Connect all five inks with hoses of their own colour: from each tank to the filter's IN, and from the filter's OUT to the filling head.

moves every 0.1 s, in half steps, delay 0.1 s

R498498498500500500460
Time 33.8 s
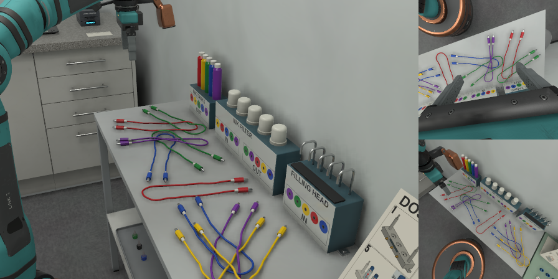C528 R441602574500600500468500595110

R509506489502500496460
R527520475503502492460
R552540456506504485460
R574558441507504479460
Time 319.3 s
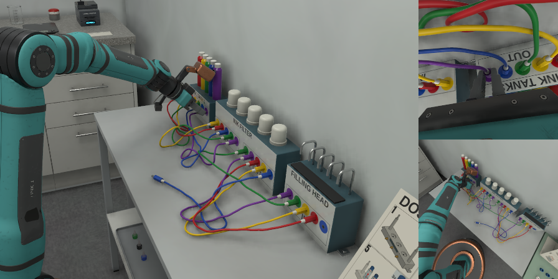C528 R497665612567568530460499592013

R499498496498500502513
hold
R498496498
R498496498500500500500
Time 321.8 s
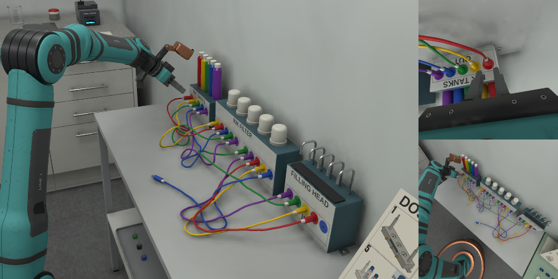C528 R478658643566569529460500592022

R517532506
R512522504
R508516503
R506510501
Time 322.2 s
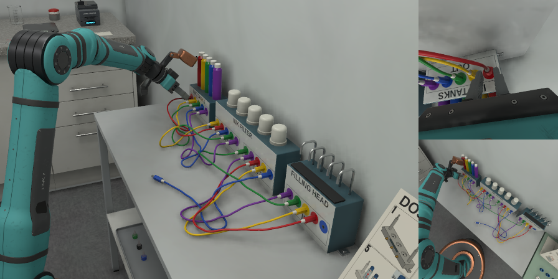C528 R481664644566569529460500592022

hold
R500500498
hold
R498498498500500500478
hold
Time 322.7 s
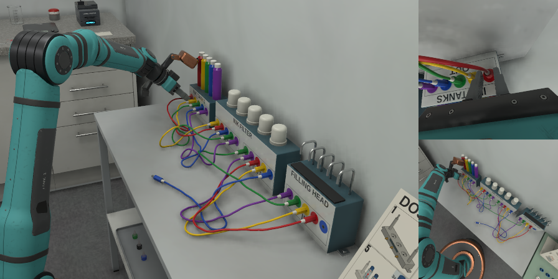C528 R482665644566569529460500592022

hold
hold
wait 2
R504498501506500499500
R510498503510500499500
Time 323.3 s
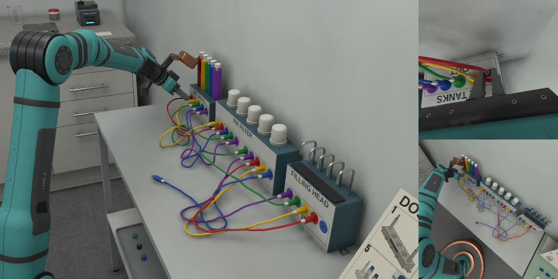C528 R482665644566569529460500592013

R517500506516500498500
R523500509518500498500
R523500509518500498500
R523500511516500500500
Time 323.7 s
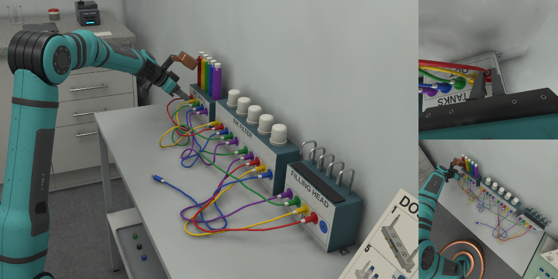C528 R482665644566567533460494592013

R523500511508500497500
R521500511501500494500
R517500508493500493500
R517500506491498491500
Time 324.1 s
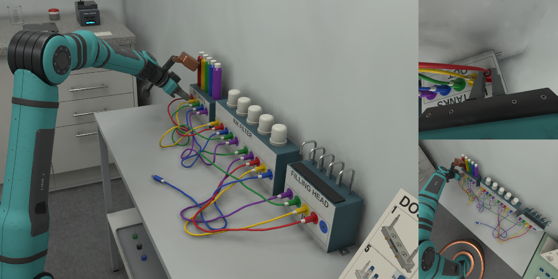C528 R483665645566566535461491592013

R517500506489498491500
R519500507489498491500
hold
hold
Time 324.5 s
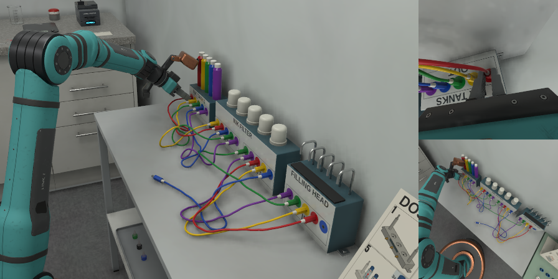C528 R483665645568567531460498592013

hold
hold
R508498503498500500500
R498496498498500504500
R496494498497500506500
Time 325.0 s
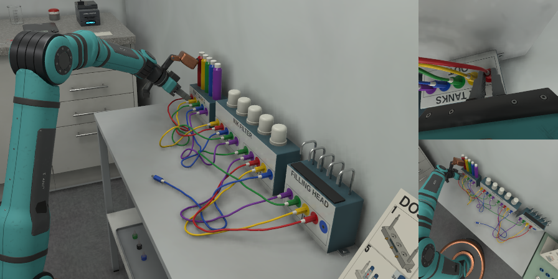C528 R483665645568567530460499592013

hold
hold
hold
hold
